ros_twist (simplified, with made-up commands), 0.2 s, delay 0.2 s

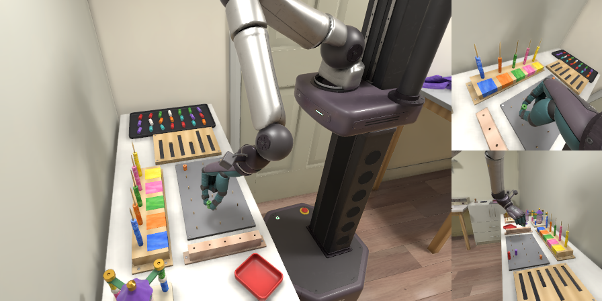R 509 202 86, 30 17 -94, 48 -88 0, 1, tips 15 34 125, 16 57 127, 7 44 67, -10 41 60, -21 41 55. Base. Camera 614 699 611, -23 -78 -59, -96 29 -1

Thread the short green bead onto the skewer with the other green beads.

twist: {linear: {x: 0.173, y: -0.112, z: 0.108}, angular: {x: 0.00, y: 0.01, z: -0.29}}
gripper: {position: 0.000}
thumb: {thumb_x: 0.000, thumb_y: 0.000, thumb_z: 0.000}
index: {index_x: 0.000, index_y: 0.000, index_z: 0.000}
middle: {middle_x: 0.000, middle_y: 0.000, middle_z: 0.000}
ring: {ring_x: 0.000, ring_y: 0.000, ring_z: 0.000}
little: {little_x: 0.000, little_y: 0.000, little_z: 0.000}
cmd_vel: {linear: {x: 0.000, y: 0.000}, angular: {z: 0.00}}
